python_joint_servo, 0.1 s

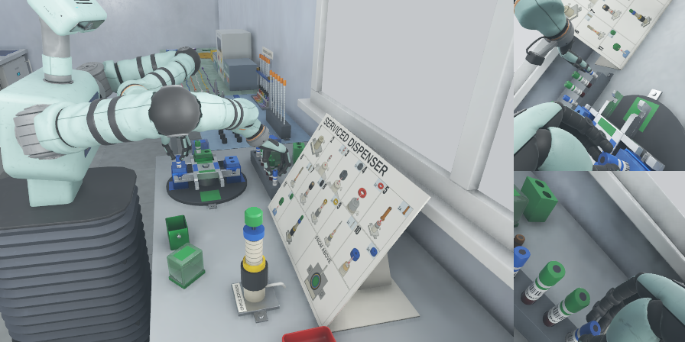R joints 106 53 -98 97 -134 66 -121, 605 -119 82, 0 0 -100, 100 4 0, 12, tips 13 27 104, 18 51 105, 3 52 105. L joints 107 30 -79 136 103 -123 160, 335 -26 112, 3 1 -100, -98 18 -2, 12, tips 12 -26 104, 18 -50 105, 3 -52 105. Torso joints 203. Base. Camera 384 -1005 544, 17 88 -45, 98 -19 -1
right.servo_j([1.853, 0.932, -1.709, 1.696, -2.334, 1.149, -2.104])
right.gripper.move(0.012)
right.move_thumb(0.013, 0.027, 0.104)
right.move_index(0.018, 0.051, 0.105)
right.move_middle(0.003, 0.052, 0.105)
left.servo_j([1.869, 0.526, -1.377, 2.373, 1.795, -2.143, 2.797])
left.gripper.move(0.012)
left.move_thumb(0.012, -0.026, 0.104)
left.move_index(0.018, -0.050, 0.105)
left.move_middle(0.003, -0.052, 0.105)
torso.move(0.203)
base.move(0.000, 0.000, 0.000)

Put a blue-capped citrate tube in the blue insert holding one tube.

right.servo_j([1.854, 0.931, -1.708, 1.694, -2.334, 1.149, -2.105])
right.gripper.move(0.000)
right.move_thumb(0.014, 0.035, 0.101)
right.move_index(0.018, 0.045, 0.103)
right.move_middle(0.003, 0.049, 0.104)
left.servo_j([1.889, 0.581, -1.312, 2.359, 1.851, -2.134, 2.723])
left.gripper.move(0.031)
left.move_thumb(0.012, -0.014, 0.104)
left.move_index(0.018, -0.063, 0.105)
left.move_middle(0.003, -0.063, 0.105)
